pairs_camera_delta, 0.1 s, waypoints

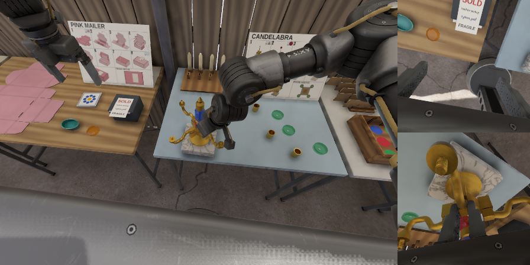R 28 -8 595, -22 26 94, -80 51 -33, 14. L -366 -163 488, 0 54 84, 99 10 -7, 110. Base. Camera 636, 0 -54 -84

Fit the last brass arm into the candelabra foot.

R: position x=+1 y=+3 z=+4 rotation rx=-0.1 ry=+0.2 rz=+0.2 grip=-14 | L: position x=+1 y=-1 z=+0 | base forward=+0 left=+0 turn_left=+0.0
